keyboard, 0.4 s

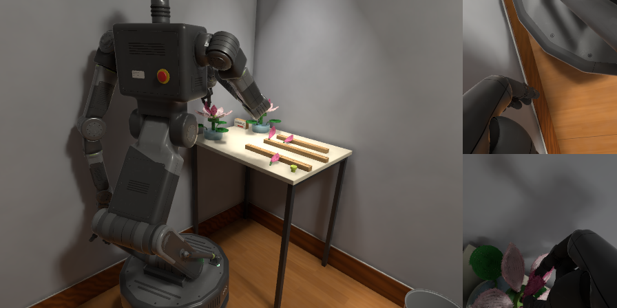R -123 299 1487, 14 98 11, -58 -1 81, 15, tips 15 26 124, 15 66 125, 7 45 62, -10 43 55, -22 42 50. L -565 841 1034, -34 74 -59, -24 -67 -70, 96, tips 15 12 123, 21 -106 124, 4 -106 125, -13 -107 122, -28 -104 102. Base. Camera 1256, 1 36 93, 100 -3 0

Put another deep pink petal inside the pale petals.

R> a1 f3 w1 x14
